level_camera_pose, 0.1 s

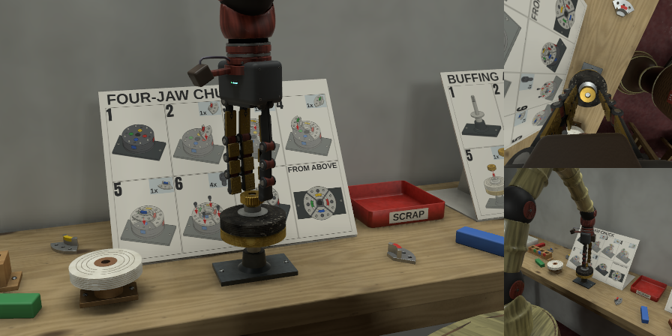R -5 237 794, 0 100 0, 60 -1 -80, 46. Camera 381, -1 26 97, 100 3 0
R499559449500600500560499420046

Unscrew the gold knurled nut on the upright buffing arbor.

R499561448501600499560499420024
